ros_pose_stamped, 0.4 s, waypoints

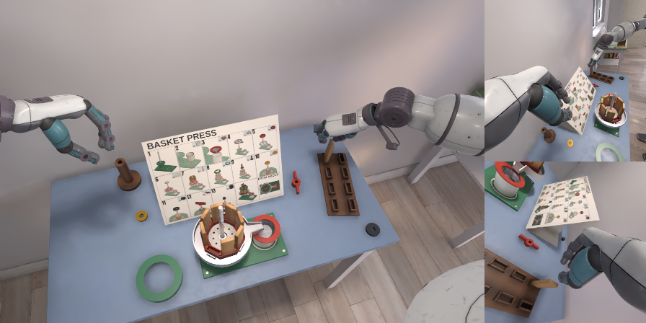R 685 -365 174, 30 -17 -94, 51 86 1, 19, tips 21 38 153, 30 77 154, 5 78 155. L 737 293 463, -26 -24 -94, -50 86 -8, 16, tips 22 -40 153, 30 -76 155, 6 -76 154. Base. Camera 248 231 1018, 48 -28 -83, -48 -88 3
right_pose: {position: {x: 0.6845, y: -0.3646, z: 0.1741}, orientation: {x: 0.263, y: 0.949, z: -0.041, w: 0.172}}
right_gripper: {position: 0.0187}
right_thumb: {thumb_x: 0.0215, thumb_y: 0.0384, thumb_z: 0.1530}
right_index: {index_x: 0.0303, index_y: 0.0773, index_z: 0.1544}
right_middle: {middle_x: 0.0055, middle_y: 0.0777, middle_z: 0.1547}
left_pose: {position: {x: 0.7369, y: 0.2935, z: 0.4630}, orientation: {x: 0.251, y: -0.951, z: 0.084, w: 0.158}}
left_gripper: {position: 0.0162}
left_thumb: {thumb_x: 0.0217, thumb_y: -0.0398, thumb_z: 0.1533}
left_index: {index_x: 0.0302, index_y: -0.0764, index_z: 0.1545}
left_middle: {middle_x: 0.0062, middle_y: -0.0764, middle_z: 0.1543}
base: {forward: 0.0000, left: 0.0000, turn_left: 0.000}

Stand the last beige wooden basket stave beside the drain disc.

right_pose: {position: {x: 0.6912, y: -0.3951, z: 0.1494}, orientation: {x: 0.233, y: 0.941, z: -0.059, w: 0.236}}
right_gripper: {position: 0.0192}
right_thumb: {thumb_x: 0.0214, thumb_y: 0.0382, thumb_z: 0.1530}
right_middle: {middle_x: 0.0055, middle_y: 0.0782, middle_z: 0.1541}
left_pose: {position: {x: 0.7370, y: 0.2936, z: 0.4630}, orientation: {x: 0.251, y: -0.951, z: 0.084, w: 0.158}}
left_gripper: {position: 0.0167}
left_thumb: {thumb_x: 0.0218, thumb_y: -0.0396, thumb_z: 0.1534}
left_index: {index_x: 0.0302, index_y: -0.0772, index_z: 0.1546}
left_middle: {middle_x: 0.0063, middle_y: -0.0768, middle_z: 0.1543}
base: {forward: -0.0001, left: 0.0000, turn_left: 0.000}
